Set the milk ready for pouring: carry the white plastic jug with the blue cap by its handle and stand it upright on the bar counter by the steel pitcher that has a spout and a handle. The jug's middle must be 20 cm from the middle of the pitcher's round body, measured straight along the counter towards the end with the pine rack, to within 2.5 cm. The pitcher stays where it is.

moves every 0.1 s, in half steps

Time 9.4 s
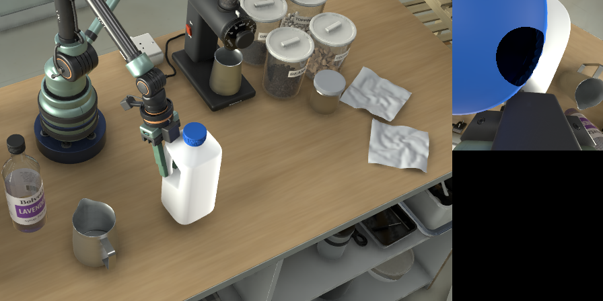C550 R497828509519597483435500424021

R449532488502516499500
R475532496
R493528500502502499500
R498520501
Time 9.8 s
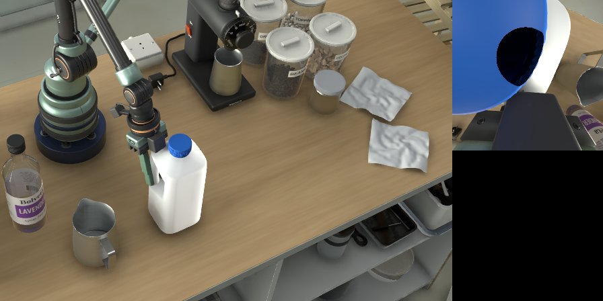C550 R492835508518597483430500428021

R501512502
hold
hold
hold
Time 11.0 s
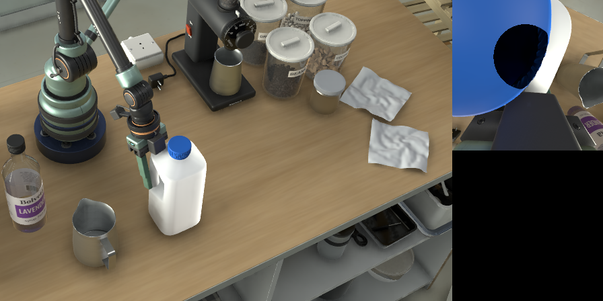C550 R492836508518597482430500428034

R475472526506500505500
R465446534506500505500
R460426537504500505500
R464416535500500500500
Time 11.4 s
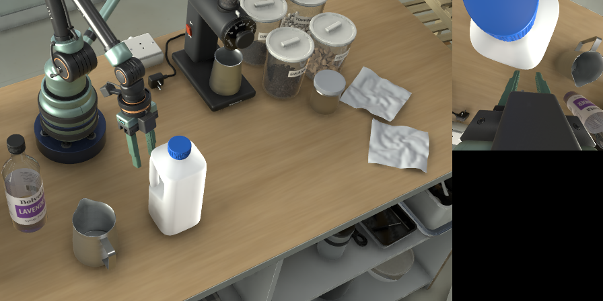C550 R485826515515598486430500428034

R470420530498500497500
R477438522496500495500
R484458515496500495500
R492480509
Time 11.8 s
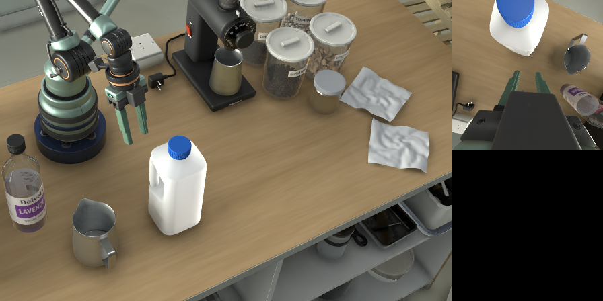C550 R480812520518597482430500428034

hold
hold
hold
hold
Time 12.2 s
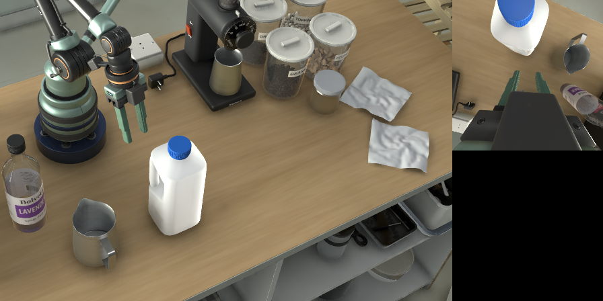C550 R480812520518597483430500428034

hold
hold
hold
hold
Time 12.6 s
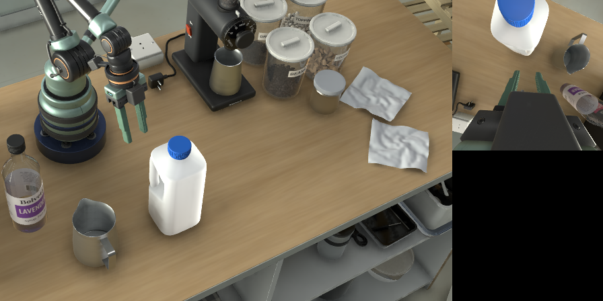C550 R480812520518597483430500428034

done
